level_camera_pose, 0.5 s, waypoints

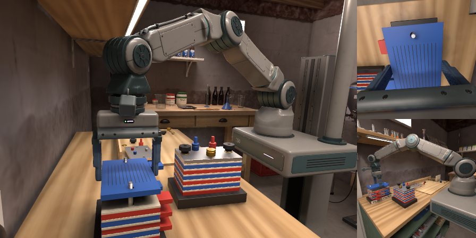R -95 185 431, 0 100 0, -95 0 -30, 99. Base. Camera 1180, 1 17 99, 100 -4 0
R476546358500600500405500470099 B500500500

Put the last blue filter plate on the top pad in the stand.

R476548358500600500405500470086
